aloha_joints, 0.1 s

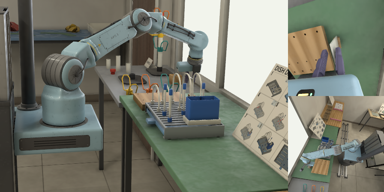R joints -41 65 -28 52 26 75 78, 662 401 74, 2 31 -95, 100 0 2, 22. Torso joints 480. Base. Camera -33 -1624 538, 22 94 -25, 98 -22 2
[-0.708, 1.136, -0.497, 0.905, 0.447, 1.300, 1.358, 0.30, 0.480, 0.000, 0.000, 0.000]

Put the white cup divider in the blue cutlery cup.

[-0.710, 1.135, -0.499, 0.909, 0.447, 1.294, 1.359, 0.01, 0.480, 0.000, 0.000, 0.000]
